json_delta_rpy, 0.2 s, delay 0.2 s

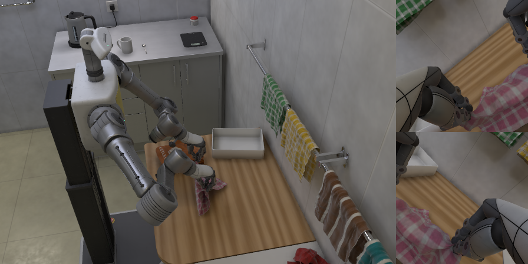R 442 -264 148, 5 0 -100, 99 9 5, 0, tips 17 45 135, 26 55 136, 7 58 136, -11 51 132. L 438 -86 151, 5 0 -100, -99 9 -5, 0, tips 18 -46 134, 27 -55 136, 6 -55 136, -11 -52 131. Base. Camera 239 -1406 1400, 12 76 -63, 98 -18 -3

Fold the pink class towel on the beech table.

{"right": {"position": {"x": -7.6, "y": -0.9, "z": 0.9}}, "left": {"position": {"x": -7.4, "y": -0.8, "z": -0.6}, "rotation": {"roll": 0.0, "pitch": -0.5, "yaw": 0.0}}}
